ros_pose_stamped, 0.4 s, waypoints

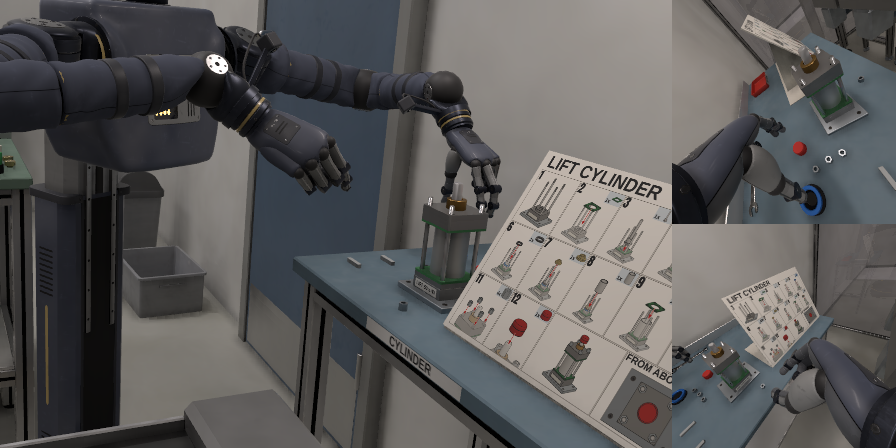R 495 -64 205, 12 69 -71, 99 -17 1, 12, tips 15 28 125, 15 66 126, 6 43 74, -10 40 66, -21 39 59. L 543 310 123, 5 -2 -100, -91 42 -5, 93, tips 15 6 125, 23 -101 125, 6 -102 125, -10 -40 66, -22 -39 59. Base. Camera 1055 -956 427, -51 82 -26, 84 54 9
right_pose: {position: {x: 0.4946, y: -0.0637, z: 0.2049}, orientation: {x: -0.706, y: -0.597, z: -0.293, w: 0.244}}
right_gripper: {position: 0.0118}
right_thumb: {thumb_x: 0.0153, thumb_y: 0.0280, thumb_z: 0.1246}
right_index: {index_x: 0.0154, index_y: 0.0662, index_z: 0.1260}
right_middle: {middle_x: 0.0061, middle_y: 0.0435, middle_z: 0.0741}
right_ring: {ring_x: -0.0100, ring_y: 0.0405, ring_z: 0.0660}
right_little: {little_x: -0.0210, little_y: 0.0395, little_z: 0.0594}
left_pose: {position: {x: 0.5435, y: 0.3103, z: 0.1226}, orientation: {x: -0.539, y: 0.842, z: -0.021, w: 0.015}}
left_gripper: {position: 0.0929}
left_thumb: {thumb_x: 0.0152, thumb_y: 0.0062, thumb_z: 0.1247}
left_index: {index_x: 0.0235, index_y: -0.1012, index_z: 0.1253}
left_middle: {middle_x: 0.0061, middle_y: -0.1022, middle_z: 0.1251}
left_ring: {ring_x: -0.0095, ring_y: -0.0403, ring_z: 0.0661}
left_little: {little_x: -0.0218, little_y: -0.0390, little_z: 0.0591}
base: {forward: 0.0000, left: 0.0000, turn_left: 0.000}

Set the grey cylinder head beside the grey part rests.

right_pose: {position: {x: 0.4947, y: -0.0640, z: 0.2048}, orientation: {x: -0.706, y: -0.597, z: -0.293, w: 0.244}}
right_gripper: {position: 0.0123}
right_thumb: {thumb_x: 0.0154, thumb_y: 0.0276, thumb_z: 0.1246}
right_index: {index_x: 0.0150, index_y: 0.0668, index_z: 0.1259}
right_middle: {middle_x: 0.0061, middle_y: 0.0436, middle_z: 0.0734}
right_ring: {ring_x: -0.0101, ring_y: 0.0405, ring_z: 0.0652}
right_little: {little_x: -0.0207, little_y: 0.0394, little_z: 0.0594}
left_pose: {position: {x: 0.5624, y: 0.2472, z: 0.1804}, orientation: {x: -0.522, y: 0.853, z: -0.002, w: -0.002}}
left_gripper: {position: 0.0892}
left_thumb: {thumb_x: 0.0152, thumb_y: 0.0042, thumb_z: 0.1248}
left_index: {index_x: 0.0235, index_y: -0.0990, index_z: 0.1252}
left_middle: {middle_x: 0.0061, middle_y: -0.0997, middle_z: 0.1251}
left_ring: {ring_x: -0.0095, ring_y: -0.0403, ring_z: 0.0649}
left_little: {little_x: -0.0216, little_y: -0.0389, little_z: 0.0591}
